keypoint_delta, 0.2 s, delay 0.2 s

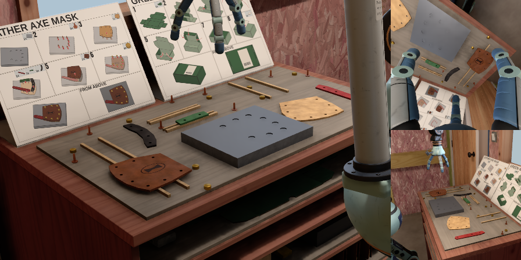R 18 361 1304, 0 100 0, -77 0 -63, 142, tips 0 -82 147, 71 41 147, -71 41 147. Base. Camera 630, -2 40 92, 100 4 0

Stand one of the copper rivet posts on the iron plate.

R506524528484499486518499514t500514499i487493499m513493499
